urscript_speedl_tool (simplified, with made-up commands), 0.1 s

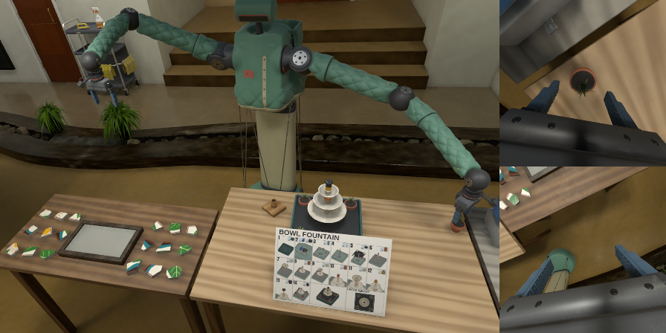R -772 720 1511, 0 100 0, -93 0 37, 110. L 829 1170 1041, 0 100 0, -84 0 -54, 80. Base. Camera 1263, -6 62 79, 100 9 0

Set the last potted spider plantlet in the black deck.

right: speedl(in_tool([0.000, 0.000, 0.000, 0.00, 0.00, 0.00]), a=5)
right: rq_move(0)
left: speedl(in_tool([-0.003, 0.002, 0.027, 0.00, 0.00, 0.00]), a=5)
left: rq_move(70)
set_base([0.000, 0.000, 0.00])
